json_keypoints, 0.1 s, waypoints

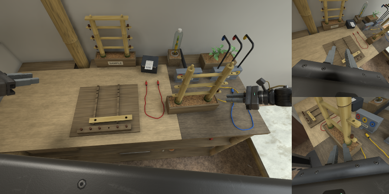R 539 -389 184, 28 76 -59, 94 -34 0, 16. L 423 454 396, 69 -38 -62, -48 -88 0, 31. Base. Head 5 57. Camera 120 6 795, 54 4 -84, 8 -100 0
{"right": {"points": [505.8, -480.7, 254.4, 521.9, -383.1, 184.0, 556.2, -395.5, 184.1]}, "left": {"points": [340.5, 498.9, 470.0, 411.4, 431.4, 396.1, 435.5, 475.9, 395.9]}, "base": [0.0, 0.0, 0.000], "head": [0.081, 0.999]}

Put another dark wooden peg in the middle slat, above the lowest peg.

{"right": {"points": [497.0, -463.2, 254.9, 507.8, -363.6, 184.7, 552.4, -379.6, 184.8]}, "left": {"points": [340.4, 500.6, 469.9, 410.9, 432.4, 396.3, 435.4, 476.6, 396.1]}, "head": [0.086, 0.992]}
